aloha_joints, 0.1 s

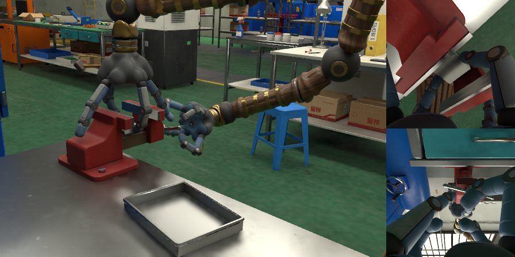R joints 82 14 -57 57 109 -77 -160, 642 -358 12, 71 70 0, -50 50 71, 15, tips 0 0 179, 34 0 132, 0 34 132, -34 0 132. L joints -55 64 77 45 -62 -80 146, 740 -180 86, 0 0 -100, 71 -71 0, 54, tips 0 36 178, 133 0 167, 0 -37 178, -131 0 168. Torso joints 474. Camera 623 785 385, -5 -95 -31, -100 4 3
[-0.956, 1.109, 1.335, 0.781, -1.081, -1.399, 2.541, 0.27, 0.000, 0.036, 0.178, 0.133, 0.000, 0.167, 0.000, -0.037, 0.178, -0.131, 0.000, 0.168, 1.426, 0.244, -1.002, 1.002, 1.906, -1.337, -2.797, 0.07, 0.000, 0.000, 0.179, 0.034, 0.000, 0.132, 0.000, 0.034, 0.132, -0.034, 0.000, 0.132, 0.474]

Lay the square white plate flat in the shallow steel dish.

[-0.983, 1.134, 1.362, 0.832, -1.108, -1.425, 2.516, 0.20, 0.000, 0.018, 0.170, 0.125, 0.000, 0.172, 0.000, -0.010, 0.165, -0.124, 0.000, 0.173, 1.427, 0.244, -1.002, 1.002, 1.906, -1.337, -2.797, 0.08, 0.000, -0.001, 0.179, 0.034, 0.000, 0.132, 0.000, 0.034, 0.133, -0.034, 0.000, 0.132, 0.474]
